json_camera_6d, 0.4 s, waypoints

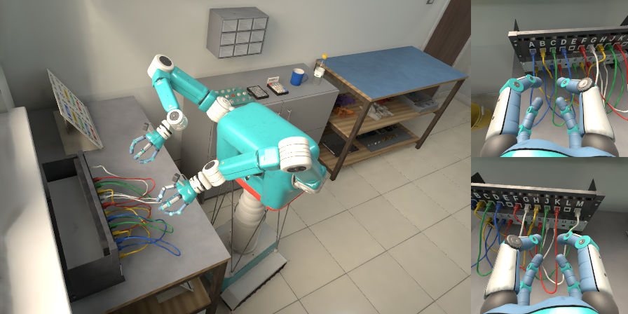R -388 -3 1339, -73 68 -9, -21 -10 97, 36, tips 0 -25 124, 25 0 123, 0 24 123, -24 0 124. L -249 168 1174, -84 53 7, -53 -84 -9, 36, tips 0 25 123, 25 0 123, 0 -25 123, -24 0 123. Base. Camera 1164, 14 -74 -66
{"right": {"position": [-0.388, -0.003, 1.339], "rotation": [-0.653, -0.728, -0.210, -0.205, -0.097, 0.974], "gripper": 0.036, "thumb": [0.000, -0.025, 0.124], "index": [0.025, 0.000, 0.123], "middle": [0.000, 0.024, 0.123], "ring": [-0.024, 0.000, 0.124]}, "left": {"position": [-0.249, 0.168, 1.174], "rotation": [-0.014, 0.110, -0.994, -0.535, -0.841, -0.085], "gripper": 0.036, "thumb": [0.000, 0.025, 0.123], "index": [0.025, 0.000, 0.123], "middle": [0.000, -0.025, 0.123], "ring": [-0.024, 0.000, 0.123]}, "base": [0.000, 0.000, 0.000]}

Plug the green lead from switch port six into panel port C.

{"done": true}
